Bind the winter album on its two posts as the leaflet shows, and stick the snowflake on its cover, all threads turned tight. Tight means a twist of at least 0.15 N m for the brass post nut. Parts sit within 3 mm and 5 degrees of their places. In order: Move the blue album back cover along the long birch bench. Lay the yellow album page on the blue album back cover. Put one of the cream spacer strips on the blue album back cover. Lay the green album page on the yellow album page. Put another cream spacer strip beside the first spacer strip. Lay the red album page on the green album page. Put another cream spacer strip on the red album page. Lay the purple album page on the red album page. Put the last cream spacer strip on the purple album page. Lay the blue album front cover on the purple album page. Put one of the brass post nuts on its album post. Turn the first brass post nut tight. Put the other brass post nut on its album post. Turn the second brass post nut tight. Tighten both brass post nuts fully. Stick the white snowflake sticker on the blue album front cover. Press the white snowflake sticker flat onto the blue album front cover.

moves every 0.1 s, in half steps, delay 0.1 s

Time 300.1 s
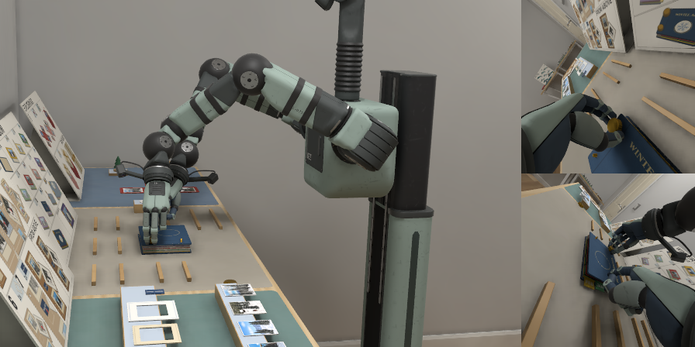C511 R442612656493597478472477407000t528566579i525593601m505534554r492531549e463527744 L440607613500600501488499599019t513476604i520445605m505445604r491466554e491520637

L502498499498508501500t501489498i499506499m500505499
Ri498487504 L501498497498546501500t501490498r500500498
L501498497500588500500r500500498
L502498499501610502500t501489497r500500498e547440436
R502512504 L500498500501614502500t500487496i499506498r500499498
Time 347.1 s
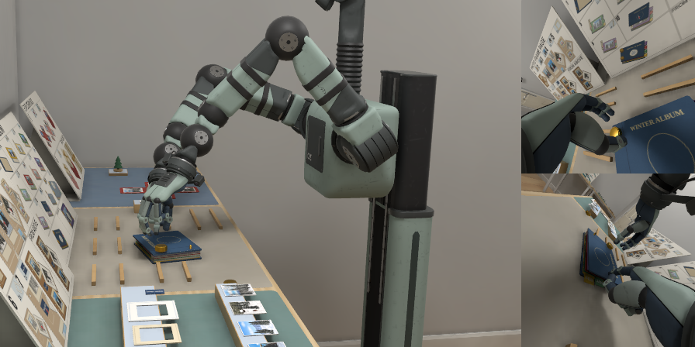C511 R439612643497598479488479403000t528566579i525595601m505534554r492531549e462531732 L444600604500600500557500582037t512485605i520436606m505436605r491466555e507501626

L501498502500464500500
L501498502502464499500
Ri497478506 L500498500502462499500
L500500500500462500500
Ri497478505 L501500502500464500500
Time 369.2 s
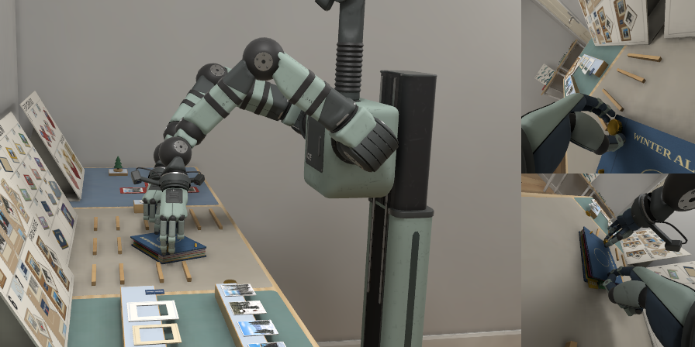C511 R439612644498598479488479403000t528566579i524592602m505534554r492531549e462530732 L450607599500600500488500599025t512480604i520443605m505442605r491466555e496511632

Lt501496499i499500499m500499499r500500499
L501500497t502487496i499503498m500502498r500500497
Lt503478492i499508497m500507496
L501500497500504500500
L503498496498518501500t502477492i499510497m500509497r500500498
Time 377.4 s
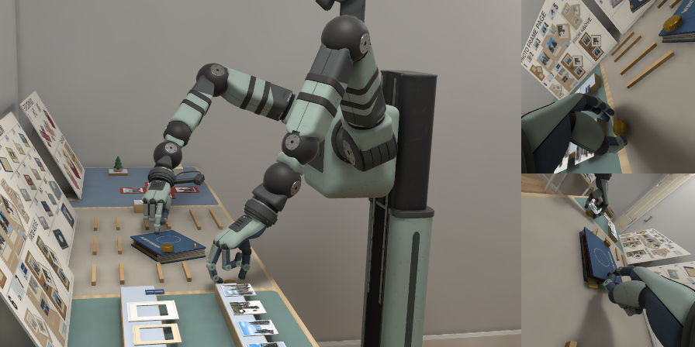C511 R439612644498598479488479403000t528566579i524592602m505534554r492531549e462530732 L485611563500600500586499550037t512485604i520436605m505436605r491466555e534500591

L501512502
hold
hold
Lt500499500i500501500m501502500
Lt500495500i500505500m501505500
Ri499489503 Lt500492500i500508500m500508500
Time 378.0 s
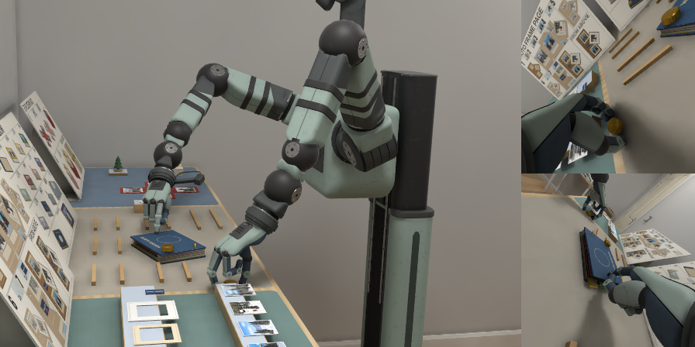C511 R439612644498598479488479403000t528566579i524592602m505534554r492531549e462530732 L485613563500600500586500550034t513484604i520437605m506438605r491466555e533502590

Lt500490500i500510500m500505500
Lt500496500i500505500m500505500
Lt500497500i500504500m500504500
Ri499490503 Li500501499m500502499
Lt501493498i500504499m500503499r500500498
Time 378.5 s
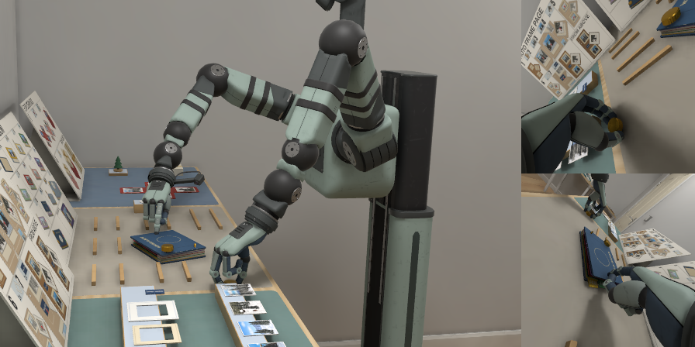C511 R439612644498598479488479403000t528566579i524592602m505534554r492531549e462530732 L485612563500600500586500550019t512477605i520446605m505446605r491466555e533501590

Lt501489497i499505499m500504498
Lr500500497
Li499507498m500505498
Lr500500498
Lr500500498
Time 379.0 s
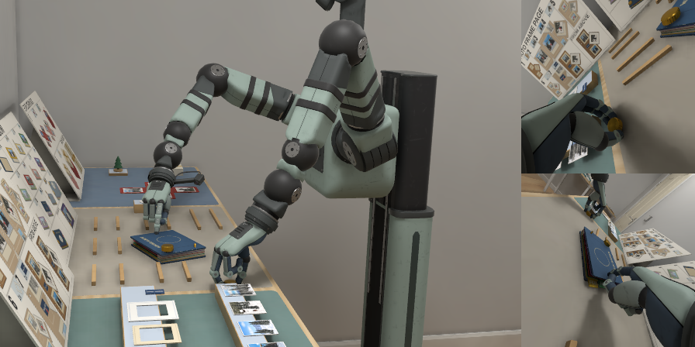C511 R439612644498598479488479403000t528566579i524592602m505534554r492531549e462530732 L485613563500600500586500550013t513473604i520448605m506448604r491466552e533501590

Ri499491503 L500494500t501492498r500500498
L500488500i499504499r500500498
L501480502r500499498
L501474502t501491497r500499498
L501468502e498480528
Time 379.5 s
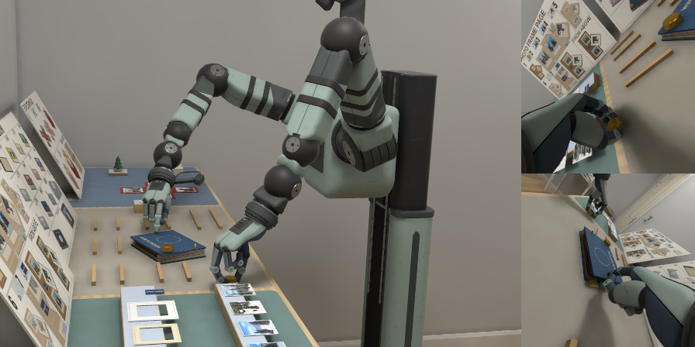C511 R439612644498598479488479403000t528566579i524592602m505534554r492531549e462530732 L485609563500600500586500550015t513474604i520447605m506447604r491465549e535499593

Ri498491503 L500466500e489478536
L500470500t501489497r500499499e486482536
L500478500e490488525
Ri499491503 L501488502
hold
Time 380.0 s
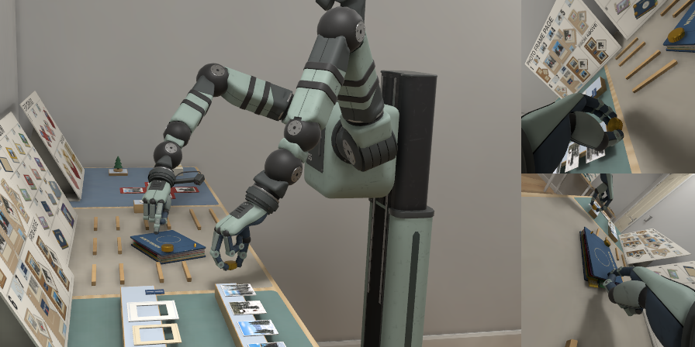C511 R439612644498598479488479403000t528566579i524593602m505534554r492531549e462530732 L485603563500600500586500550017t513476604i520446605m506446604r491464547e533495600

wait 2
Lt501494498i499503499m500502499
Lt500499500i500501500m500501500
R503514505 Lt500501500i500499500m500499500
hold
Lt500501500i500499500m500499500
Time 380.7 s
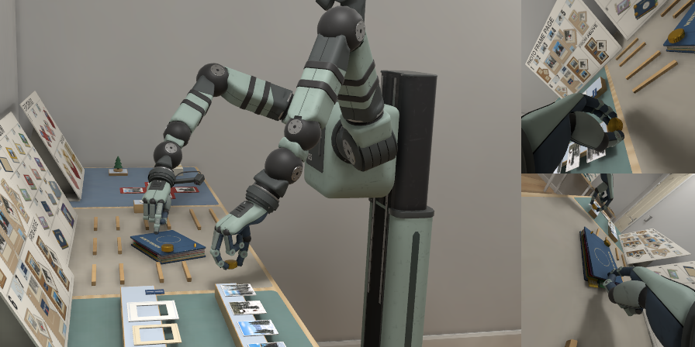C511 R439612644498598479488479403000t528566579i524593602m505534554r492531549e463530732 L485603563500600500586500550020t513478605i520444606m505445605r491464547e533495600

Li500499500m500499500
Lt500505500i500494500m500495500
Lt500507500i500492500m500491500r500501504
Lm500493501r500502505
Lr500502506
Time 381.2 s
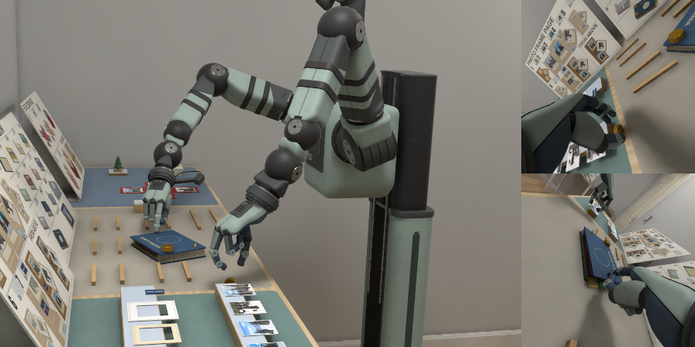C511 R439611644498598479488479403000t528566579i524592602m505534554r492531549e463530732 L485603563500600500586500550032t513483605i521438606m506438605r491465549e533495600

Ri500491502 Lm500499500r500501504
Li499500500r500500503
hold
Ri499490503
R503514507
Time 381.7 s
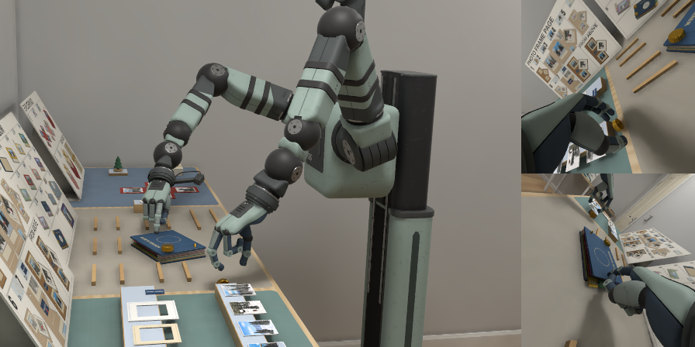C511 R439612644498598480488479403000t528566579i524592601m505534554r492531549e463530732 L485603563500600500586500550037t513485605i520436606m506436605r491466555e533495600

Ri499489503
hold
L500492500e492498511
L498480496e484492523
Ri499490504 L492478484e482498518
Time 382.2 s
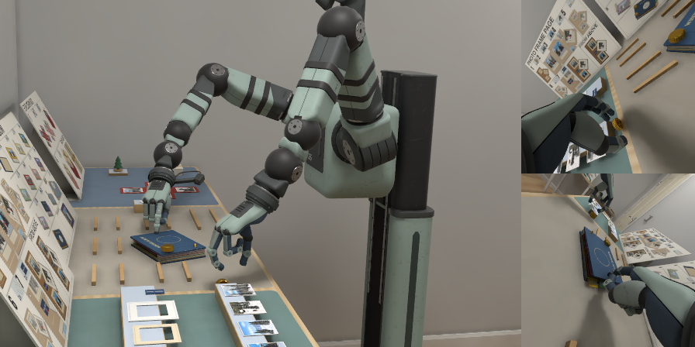C511 R439611644498598480488479403000t528566579i524592602m505534554r492531549e463530732 L485602563500600500586500551037t513485605i520436606m506436605r491466555e532494602

L482490462
L480508458500502500500
R502516504 L487522473
R503516505i499490503 L497524493
L500512500
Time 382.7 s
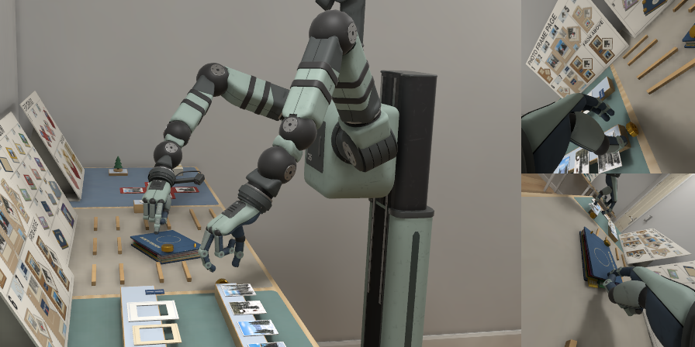C511 R439611644497598479488479403000t528566579i524592603m505534554r492531549e463530732 L481602555500600500587500550037t513485605i520436606m506436605r491466555e528498598

hold
R503514507
hold
L501498502
Ri500491502 L502494504498498501500
L503494505
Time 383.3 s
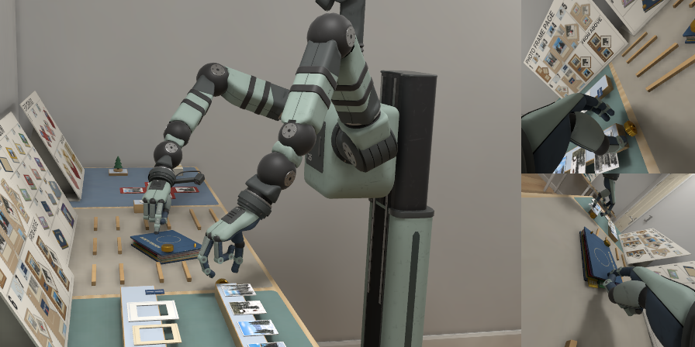C511 R439611644498598479488479403000t528566579i524592602m505534554r492531549e463530732 L481603555500600500587500550037t513485605i520436606m506436605r491466555e528498598

hold
R503516505
hold
Ri499490503
L496502497
L489506490
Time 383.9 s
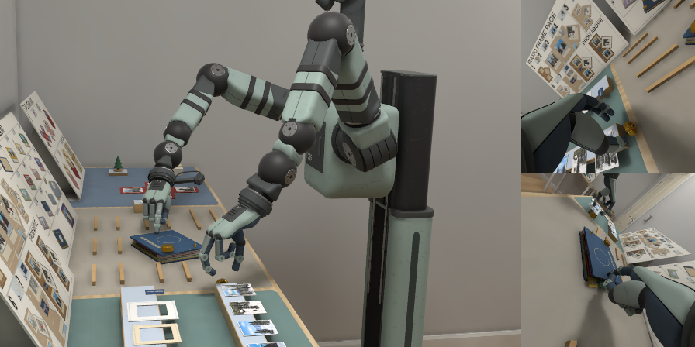C511 R439612644498598479488479403000t528566579i524592602m505534554r492531549e463530732 L481603555500600499586500550037t513485605i520436606m506436605r491466555e528498598

L482512484
L478516482502500499500
L481518487
L488516494
L497512504
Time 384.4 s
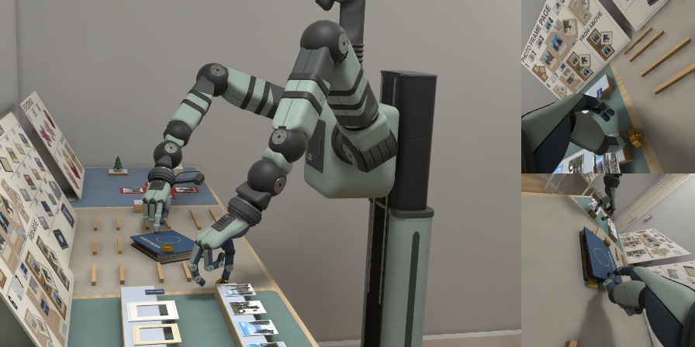C511 R439612644498598479488479403000t528566579i524592602m505534554r492531549e463530732 L476607552500600500586499550037t513485605i520436606m506436605r491466555e524502595

R503514507i499490504 L498506510
L497502512
L495500513
Ri499491503 L498498514
Ri499490503 L501496515
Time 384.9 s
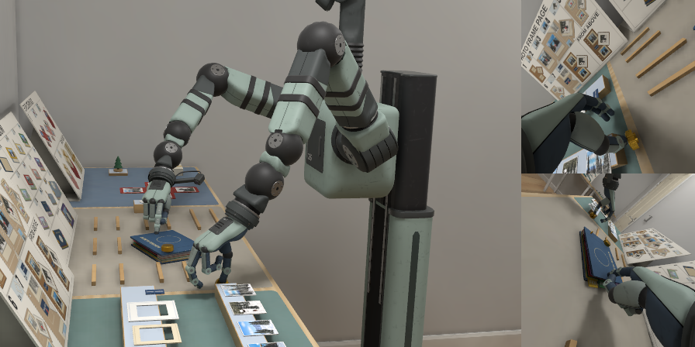C511 R439611644498598479488479403000t528566579i524592602m505534554r492531549e463530732 L476608554500600500586500550037t513485605i520436606m506436605r491466555e523502596

L507490519
L515484526
L518482529
Ri499491502 L517482527
L513486518
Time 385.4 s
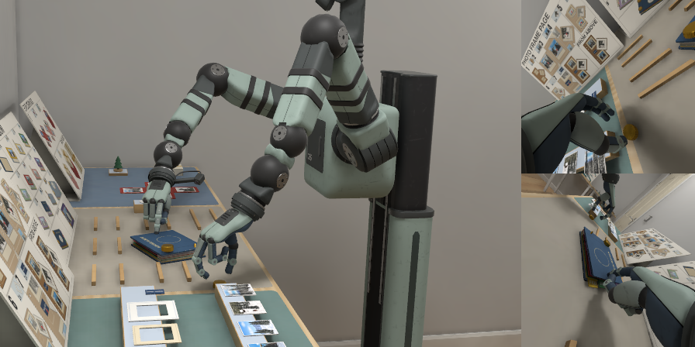C511 R439611644498598479488479403000t528566579i524592602m505534554r492531549e463530732 L479605561500600500586500550037t513485605i520436606m506436605r491466555e526498600

Ri499492502 L507494510
hold
Ri499491503
hold
L500504500
L501514502
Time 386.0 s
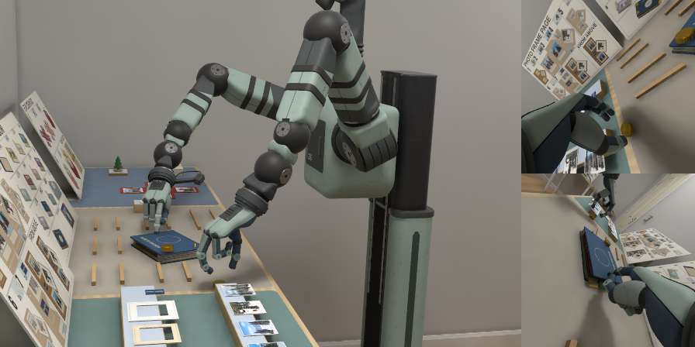C511 R439612644498598480488479403000t528566579i524593602m505534554r492531549e463530732 L480604562500600500586500550037t513485605i520436606m506436605r491466555e526497601

L499526503500502500500
L499532503
L500530500
Ri499490503 L503526501
L501518502
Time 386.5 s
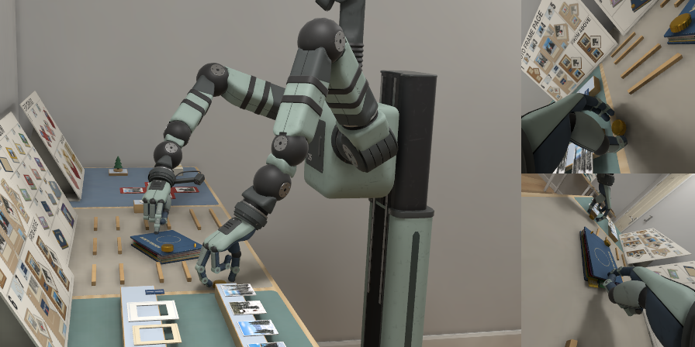C511 R439612644498598480488479403000t528566579i524593602m505534554r492531549e463530732 L480612562500600500587500550037t513485605i520436606m506436605r491466555e523502597

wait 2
L501500502t500498500i500502500m500501500
Lt500494500i500506500m500505500
Lt500491500i500509500m500508500
Lt500489500i500506500m500510500
Lt500495500i500506500m500505500
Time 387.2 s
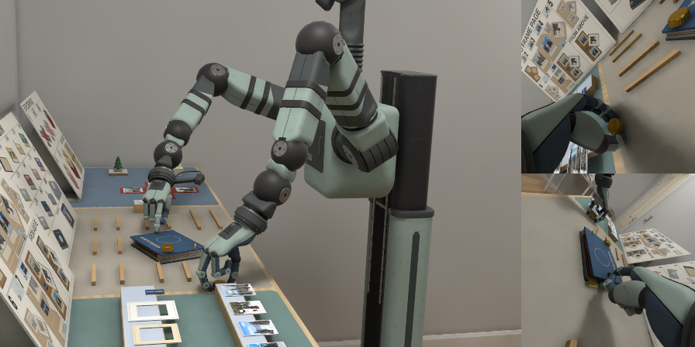C511 R439611644498598480488479403000t528566579i524592602m505534554r492531549e463530732 L480613562500600500587500550025t513480605i520442606m506442605r491466555e523502596

Lt500495500i500505500m500504500
Lt500497499i500503499m500501499
Ri500490503 Lt501492498i500504499m500503499r500500499
Lt501489497i499506498m499504498r500500497
Lt501490497
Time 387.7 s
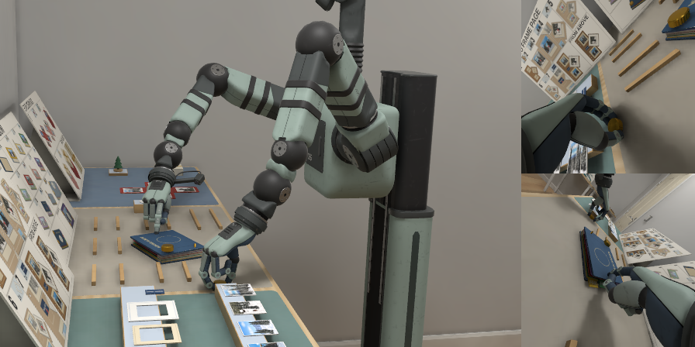C511 R439611644498598480488479403000t528566579i524592602m505534554r492531549e463530732 L480613562500600500587500550015t513475604i520446605m505447605r491466554e523502596

Lt501490497i499507498m500505498
Ri499490503 Lm500505499r500500498
Lr500500498
L500494500r500500498
L500490500
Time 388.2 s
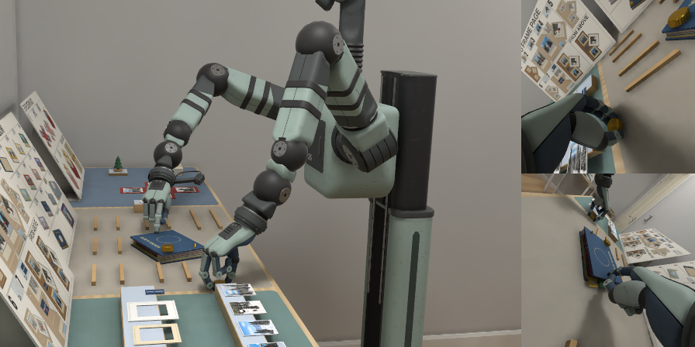C511 R439611644498598480488479403000t528566579i524592602m505534554r492531549e463530732 L480612562500600500587500550017t513476604i520446605m505447605r491466551e523502596

L501480502i499506498r500499498
L501474502
L501466502
L501466502i499507498r500499498
L501470502
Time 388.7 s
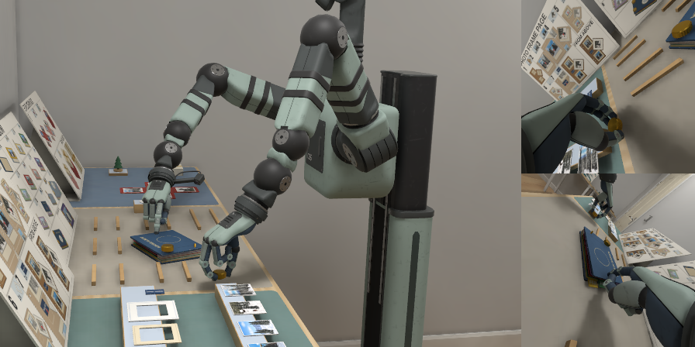C511 R439611644498598480488479403000t528566579i524592602m505534554r492531549e463530732 L480606562500600500587500550017t513476604i520446605m505447605r491465548e526498600

L501478502
L500486500
hold
R503516505
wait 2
L499500507500496500500
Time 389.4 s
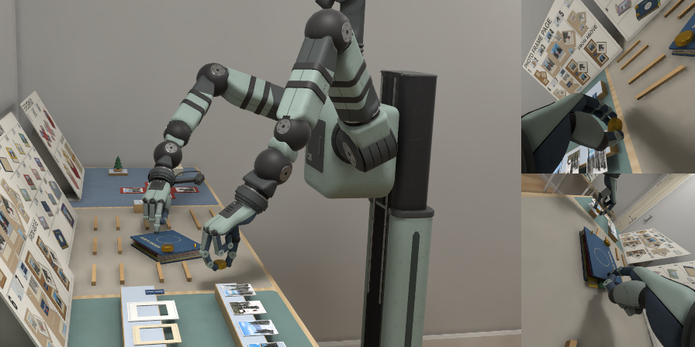C511 R439612644498598479488479403000t528566579i524592602m505534554r492531549e463530732 L480603562500600500587500550017t513476604i520446605m505447605r491464547e527496602

L497500512498490501500
L493498523498484501500
L492498530500476500500
L489498538500470500500
L488498544500466500500
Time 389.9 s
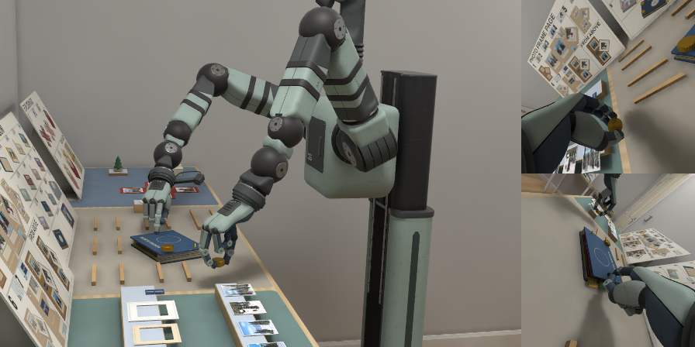C511 R439612644498598479488479403000t528566579i524592602m505534554r492531549e463530732 L478603567500600500579500562017t513476604i520446605m505447605r491464547e522495611

L486496544500464500500
L487496546502464499500
L487498546502464499500
L486498544500464500500
L488498544500464500500
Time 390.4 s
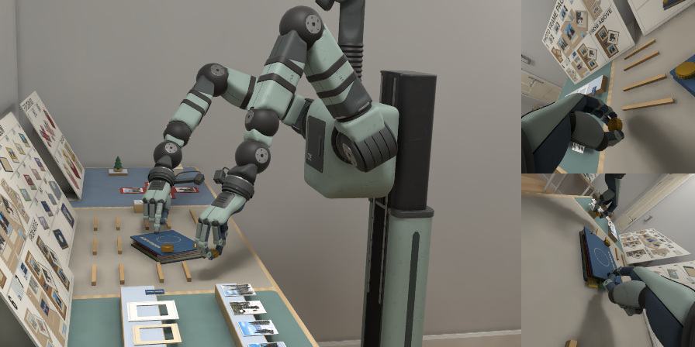C511 R439612644498598479488479403000t528566579i524592602m505534554r492531549e463530732 L474602578500600500555500583017t513476604i520446605m505447605r491464547e513495631

L488498545500462500500e483510557
L488498545500462500500e490508540
Ri498491503 L486498544500464500500e494506525
L486498544500464500500e493506514
L486498544500464500500e491506509
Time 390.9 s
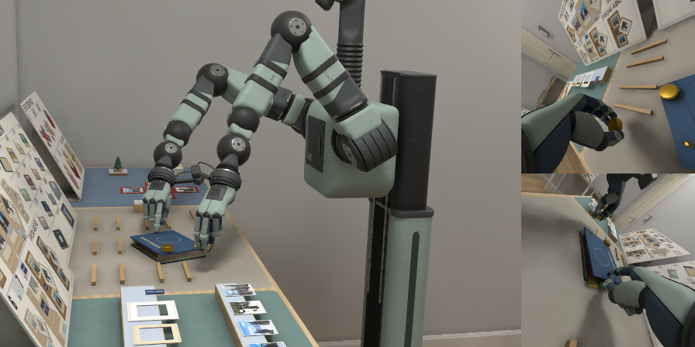C511 R439612644498598479488479403000t528566579i524593602m505534554r492531549e463530732 L471602590500600500525500597017t513476604i520446605m505447605r491464547e511497641

L488498544500464500500e488510503
L488498544500464500500e488510499
Ri499490504 L489498538500468500500e486512493
R503514505 L491500533500474500500t500488497m500506497e484512490
L494508520502482499500e482514486
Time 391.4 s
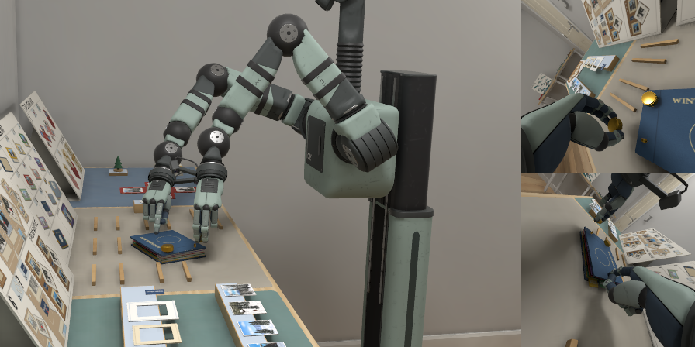C511 R439612644498598479488479403000t528566579i524593602m505534554r492531549e463530732 L467601601500600499494501600017t513476604i520446605m505447605r491464547e508499640

Ri500491503 L496514511502490499500e482514486
Ri500490503 L499512503
hold
L502500499
Ri499491503
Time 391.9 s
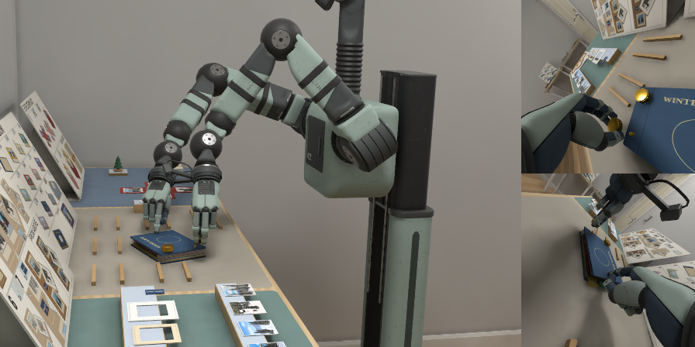C511 R439611644498598479488479403000t528566579i524593602m505534554r492531549e463530732 L467603604500600500487500599018t512477605i520446605m505447605r491464547e506501639

hold
Ri499491502
L501500497
hold
Ri499489503
hold
R503516505
hold
L499500503
L495500509
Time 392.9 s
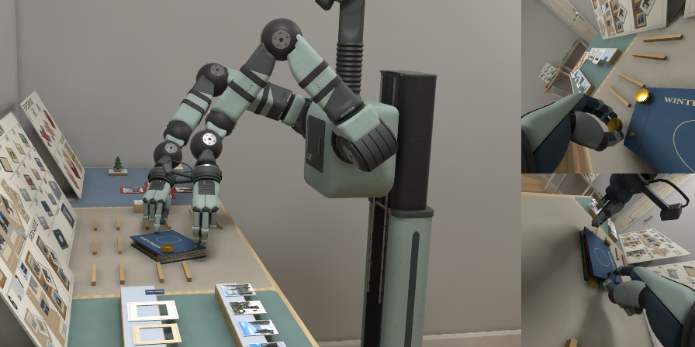C511 R439612644498598479488479403000t528566579i524593602m505534554r492531549e463530732 L466603603500600500488500599018t512477605i520446605m505447605r491464547e506501639

L493502517
L488502521
Ri498489503 L489504519501500502500
L494508512
L498510505
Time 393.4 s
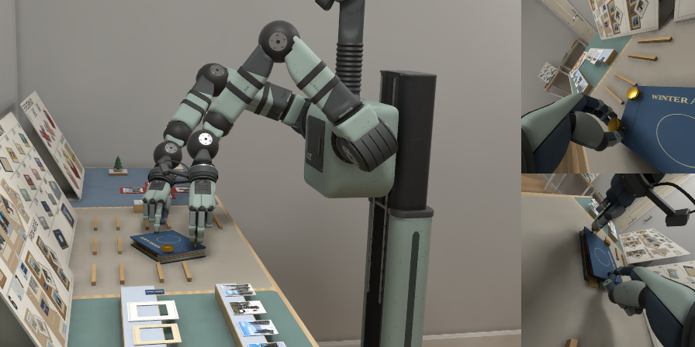C511 R439612644498598479488479403000t528566579i524593601m505534554r492531549e462530732 L464605608500600500488500599018t512477605i520446605m505447605r491464547e504502641

hold
Ri499488504
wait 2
L502500499
L502502499500498500500
L502504499
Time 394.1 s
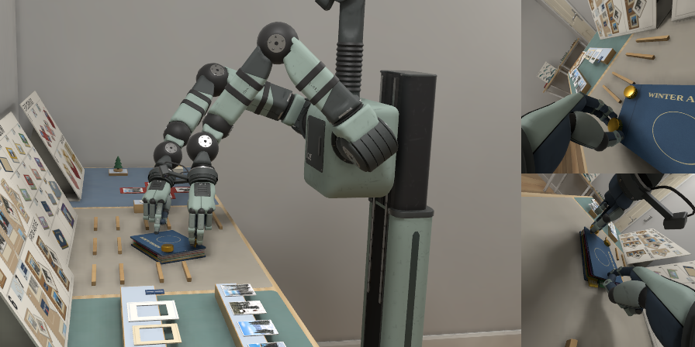C511 R439612644498598479488479403000t528566579i524593602m505534554r492531549e462530732 L464606608500600500487500599018t512477605i520446605m505447605r491464547e504503641

hold
L500502500
L500502500
L502504499
hold
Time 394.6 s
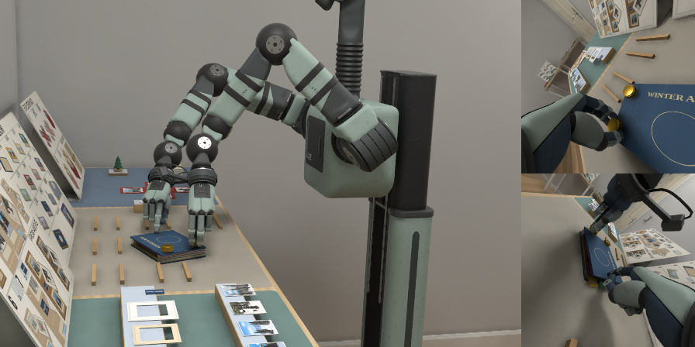C511 R439612644498598479488479403000t528566579i524592602m505534554r492531549e462530732 L464607608500600500487500599018t512477605i520446605m505447605r491464547e503504641

L502502499
L502504499
hold
L502498499
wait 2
Ri498487503
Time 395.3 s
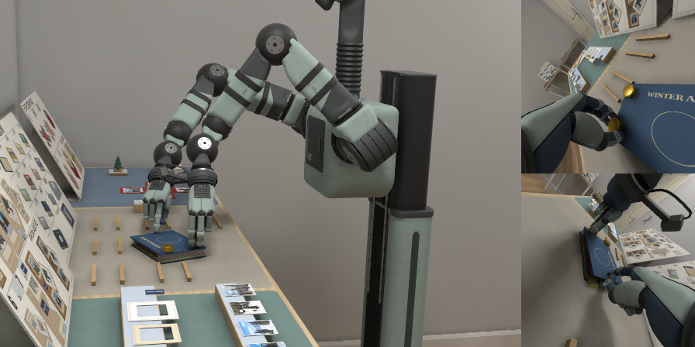C511 R439612644498598479488479403000t528566579i524592602m505534554r492531549e462530732 L464607608500600500487500599018t512477605i520446605m505447605r491464547e503504641

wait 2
L502500499499546498500t502485496i498508498
L502500499499594498500t502481494i498510497m500507497
Ri498487504 L502500499500614500500t502480493m500508497
L502500499501614502500i498511497
L500500500499606503500t500481494
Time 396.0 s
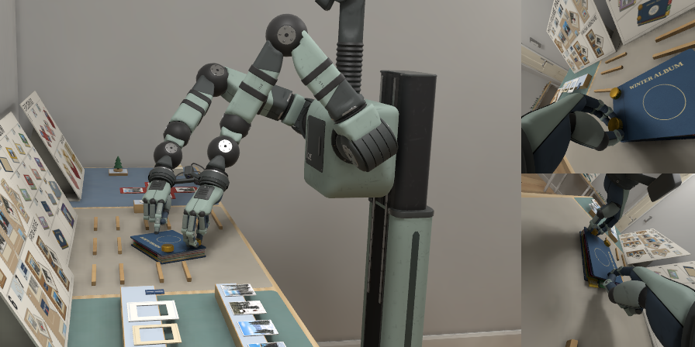C511 R439612644498598479488479403000t528566579i524592602m505534554r492531549e462530732 L464607608501600500556499583017t514476604i520446606m505447605r491464547e510497635

Ri499487504 L500500500498600501500e535484406
L500500500500594500500i498512496
L502500499500590500500
Ri499488503 L502498499500590500500
L502500499500596500500
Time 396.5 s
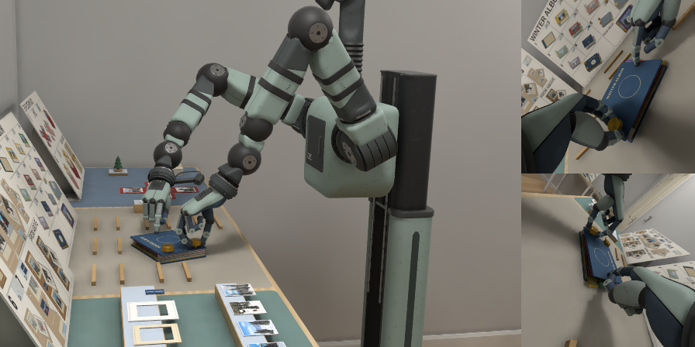C511 R439611644498598479488479403000t528566579i524592602m505534554r492531549e462530732 L464607608500600500599500513017t514476604i520445606m505447605r491464547e522496607

L502500499500602500500
R503516507 L502498499498608501500
Ri498489503 L503498501498614501500
L503498501500616500500t499482494
L502500499499616498500
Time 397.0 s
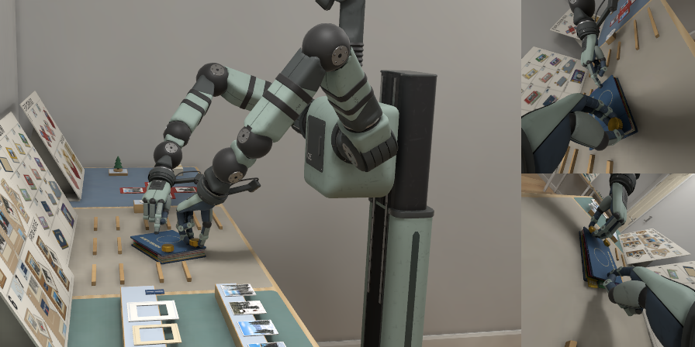C511 R439611644498598479488479403000t528566579i524591602m505534554r492531549e463530732 L464607608499600500566500425017t513476604i520445606m505447605r491464547e524505591

R502516508 L504500498497618499500
Ri499490503 L504498498497616499500
L504498498497616499500
L504500498496616497500
L504500500496616497500
